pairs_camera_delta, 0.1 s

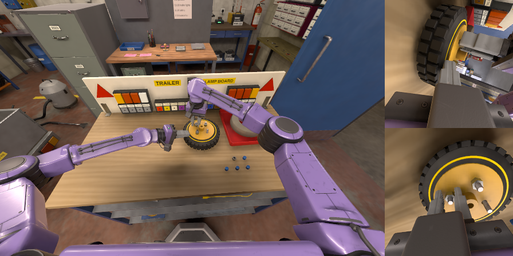R 19 -24 687, -1 67 74, 97 17 -15, 22. L -30 28 651, 85 -5 53, 33 -74 -59, 0. Base. Head -1 48. Camera 569, 0 -67 -74

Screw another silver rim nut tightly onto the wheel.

R: position x=-1 y=-2 z=+4 rotation rx=+0.5 ry=-24.1 rz=-26.7 grip=-1 | L: position x=+0 y=+4 z=+4 rotation rx=-0.6 ry=-0.4 rz=+0.7 grip=+1 | base forward=+0 left=+0 turn_left=+0.0
